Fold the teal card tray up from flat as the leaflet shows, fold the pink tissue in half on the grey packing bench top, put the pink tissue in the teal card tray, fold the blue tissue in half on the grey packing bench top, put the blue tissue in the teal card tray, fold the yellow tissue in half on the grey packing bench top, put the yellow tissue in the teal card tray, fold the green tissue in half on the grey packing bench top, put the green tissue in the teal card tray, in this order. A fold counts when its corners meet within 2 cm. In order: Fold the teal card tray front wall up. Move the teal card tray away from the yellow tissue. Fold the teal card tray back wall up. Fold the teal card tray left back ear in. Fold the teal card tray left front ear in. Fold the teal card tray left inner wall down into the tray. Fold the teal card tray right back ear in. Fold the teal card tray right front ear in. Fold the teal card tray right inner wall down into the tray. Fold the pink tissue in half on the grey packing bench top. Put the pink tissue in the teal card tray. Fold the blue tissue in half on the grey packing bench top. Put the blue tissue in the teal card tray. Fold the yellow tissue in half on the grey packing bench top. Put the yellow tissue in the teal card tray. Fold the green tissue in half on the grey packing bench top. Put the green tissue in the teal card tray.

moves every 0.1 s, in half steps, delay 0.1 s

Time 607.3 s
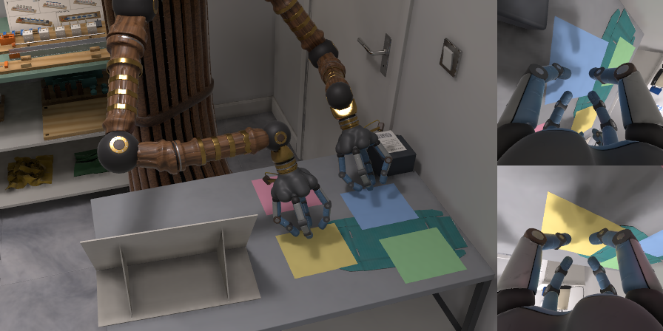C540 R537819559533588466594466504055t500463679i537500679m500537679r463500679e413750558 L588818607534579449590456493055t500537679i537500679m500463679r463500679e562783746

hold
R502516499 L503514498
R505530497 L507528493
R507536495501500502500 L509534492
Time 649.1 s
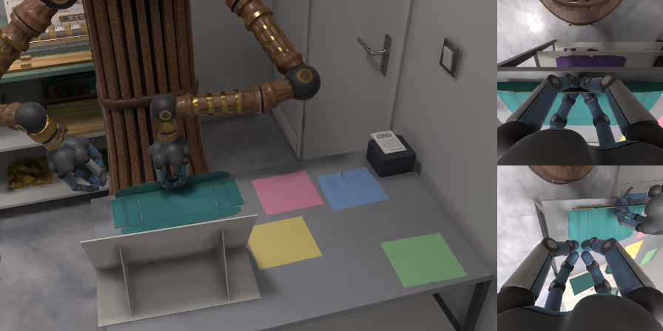C540 R385801589545588513579467449013t500484679i516500679m500516679r484500679e280767647 L435828619500600500549500587002t500511677i510500677m500489677r490500677e536752645

Lt499478485
Lt499483489i474497481m502524484r528503480
Lt500494496i491499494m501509495r510502494
Lt500501500i501500500m500499500r499500500
Lt500501500i501500500
Lt500501499i501499499m500499499r499500499
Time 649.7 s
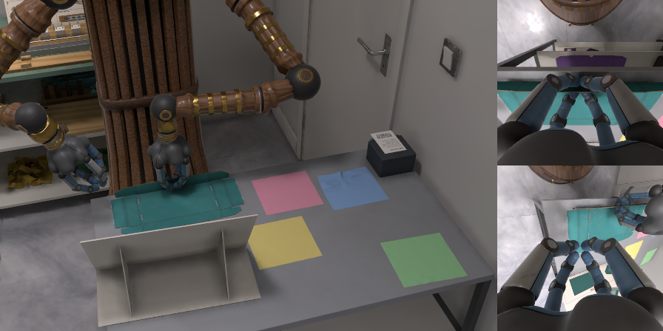C540 R385801589545588513579467449013t500484679i516500679m500516679r484500679e280767647 L435828619500600500549500587006t500513678i512501678m500488678r488499678e536752645

Lt500501499i502499499m501498499r499501499
Lt500505500i506499500m501494500r494501500
Lt500512501i512499501m501488501r488501501
Li512499501r488501501
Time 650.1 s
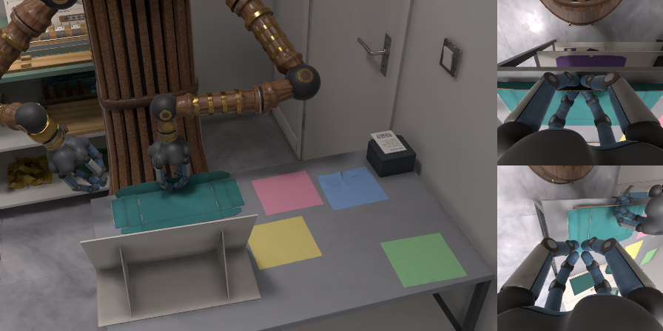C540 R385801589545588513579467449013t500484679i516500679m500516679r484500679e280767647 L435828619500600500549500587014t500517677i516501677m500484677r484500677e536752645

Lt500505501i507500501m500494501r493500501
L499496503i502500501m500498501r498500501
L499480503
L501460502
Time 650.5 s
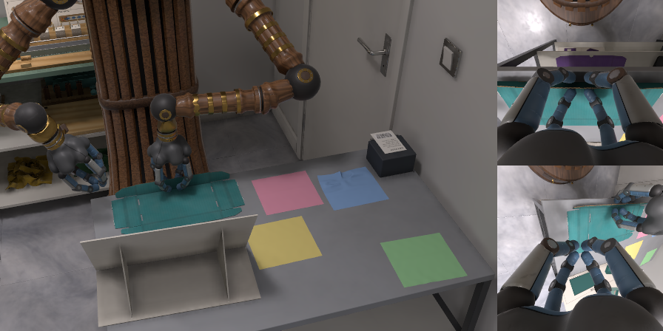C540 R385801589545588513579467449013t500484679i516500679m500516679r484500679e280767647 L435828619500600500549500587030t500525678i525500678m500475678r475500679e536752645

L501440502
L504432495501504502500e508468483
L518448463513520508500
R505500504 L534470426523538516500
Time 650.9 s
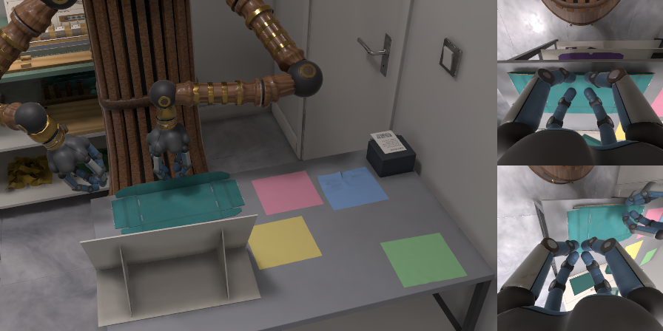C540 R385801589545588513579467449013t500484679i516500679m500516679r484500679e280767647 L436815618499600501552500586030t500525679i525500679m500475679r475500679e537747643

R539502514 L542490406526546521500e519446482
R579502531 L542500403525546522500e504452473
R596506538 L543510407525544522500e483470468
R596510538 L539518412524544520500e463476457
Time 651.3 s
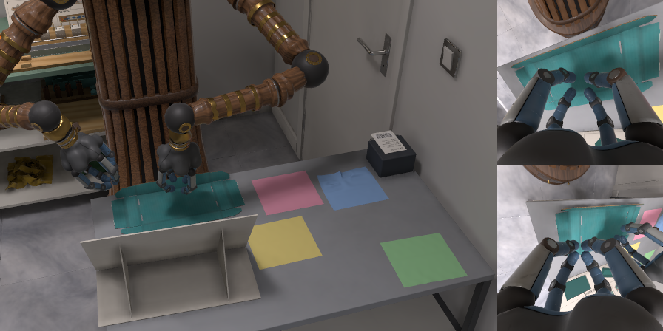C540 R397802593545588513580467449013t500484679i516500679m500516679r484500679e284769644 L444813598488597523577494563030t500525679i525500679m500475679r475500679e540737639

R591514537 L535528420521542520500e448488453
R583520533 L526542436520540518500
R579524531 L523552448517538515500
R580536532 L515538468511526509500
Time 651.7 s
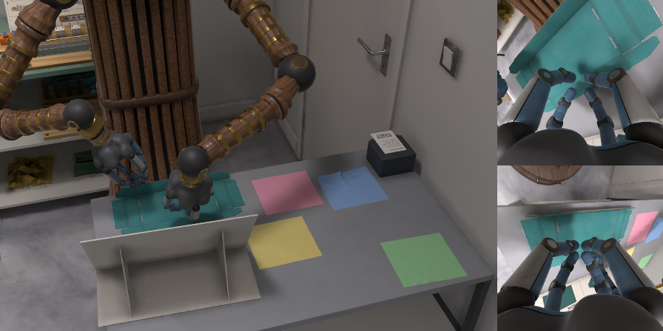C540 R416806599544589513580468449013t500484679i516500679m500516679r484500679e295775637 L450820582485588544594498535030t500525679i525500679m500475679r475500679e529735630

R586552533 L506516491
R578570529 L502502503497502499500
R565586524
R539566517
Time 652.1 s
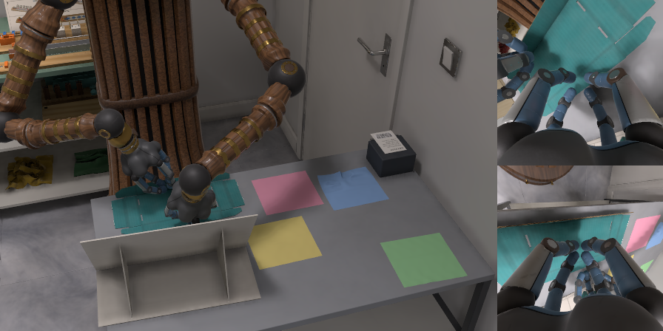C540 R433819606545588514580468449013t500484679i516500679m500516679r484500679e308782635 L452824579486586548596500527030t500525679i525500679m500475679r475500679e522737626

R513528508
hold
hold
hold
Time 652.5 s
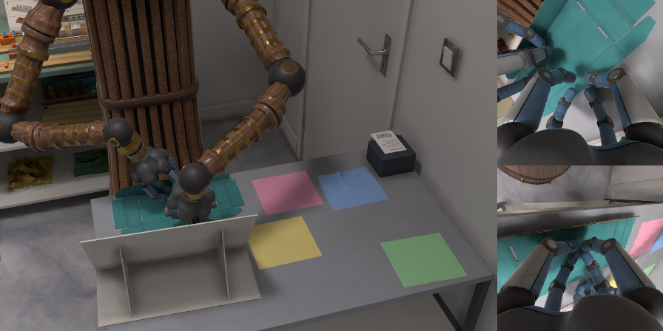C540 R436825607545588513579467449013t500484679i516500679m500516679r484500679e311784637 L452824579486587548596500527030t500525679i525500679m500475679r475500679e522737626

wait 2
R500500500
hold
R500498500
hold
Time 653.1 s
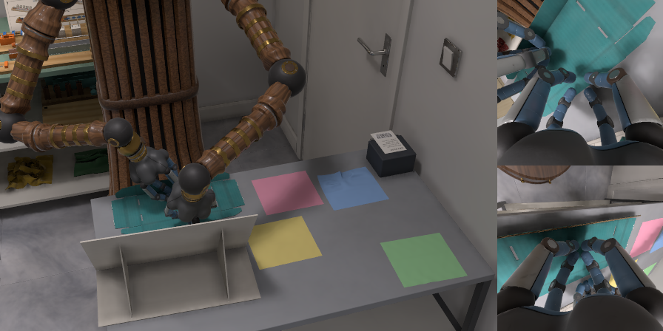C540 R436825606545588513579467449013t500484679i516500679m500516679r484500679e311784637 L452824579486587548596500527030t500525679i525500679m500475679r475500679e522737626

hold
R501504502
R500516500500502500500
R500528500500504500500
R500532500
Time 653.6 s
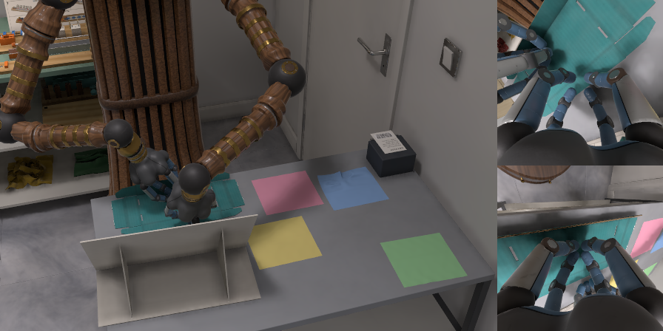C540 R436826606545588513579467449013t500484679i516500679m500516679r484500679e311784637 L452824579486587548596500527030t500525679i525500679m500475679r475500679e522737626

R500534500
R502534499t500493504r496498503
R504534499t500489506r494495504
Rt500486508r492494506
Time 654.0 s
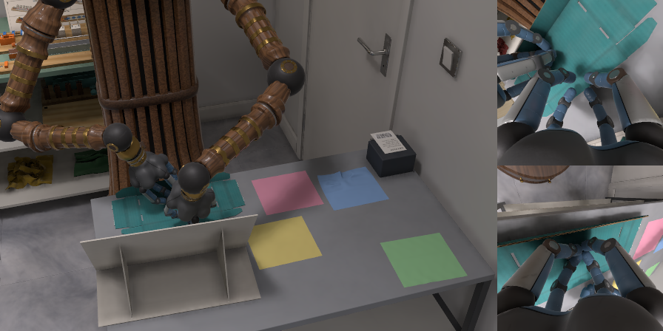C540 R436830606546588512578467448005t500493673i516500679m501517679r489504675e310785639 L451824580486587548596500527030t500525679i525500679m500475679r475500679e522737626

R505532497t500484509r490494506
Rt500482510r489493507
Rt500479511r487492508
Rt500477512r486491509
R506534498t500475512r484491509
Rt500473513r482490510
Rt500472513r481489510
Rt500470514r479489510
R501536502t500468514r478488510
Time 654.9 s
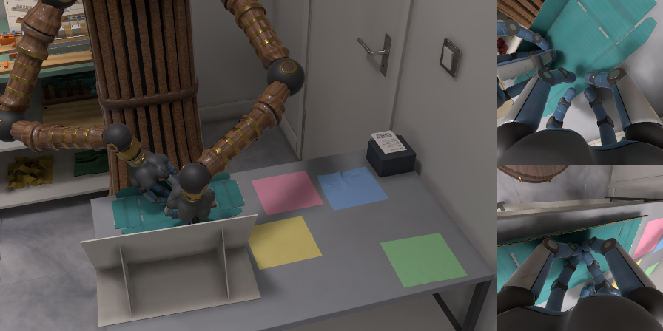C540 R436830606546588512578466448006t500492673i516500679m501517679r490504675e310785639 L452824580486587548596500527030t500525679i525500679m500475679r475500679e522737626

R498534501t500467514r476488511
R498534501499500503500t500466514r475487511
Rt500465515r473487512
Rt500464515r471487512
Rr470486512
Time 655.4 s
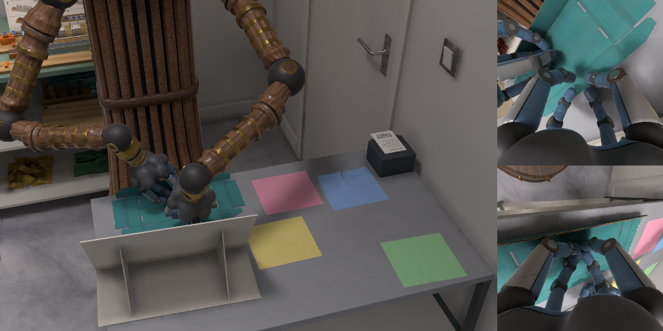C540 R436830606546588512578466448007t500490674i516500679m501517679r490502676e309785639 L452824579486587548596500527030t500525679i525500679m500475679r475500679e522737626

Rt500464514r469486511
Rr467486512
Rt500464514r466486512
Rr464486512
Rt500463514r463486512 L500502500
R498536504r462485512 L499510496500502500500
Rr460485512 L497518495500504500500
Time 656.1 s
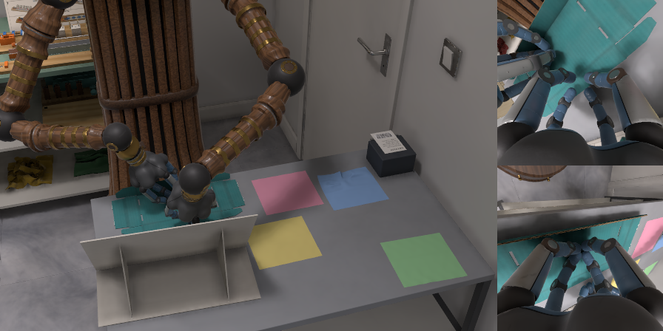C540 R436829606547588512578465448008t500489675i516500679m500517679r490501676e309785639 L452824579486587548596500527030t500525679i525500679m500475679r475500679e522737626

Rt500462514r459485512 L498520497
Rr458485512 L498516501
Rr457485513 L497506509
R498536504r457485513 L495502518
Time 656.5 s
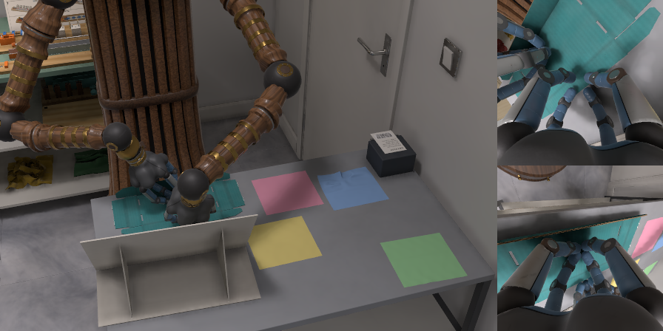C540 R436829606547588511578465448008t500489675i516500679m500517679r488501676e309785639 L451828579487587548597500526030t500525679i525500679m500475679r478500678e519738626

Rt500462514r456485513 L496502519r496500501
Rr455485513 L495504521r498500501e504500502
R496536505r454485513 L495506518
Rr453485513 Lr501500501
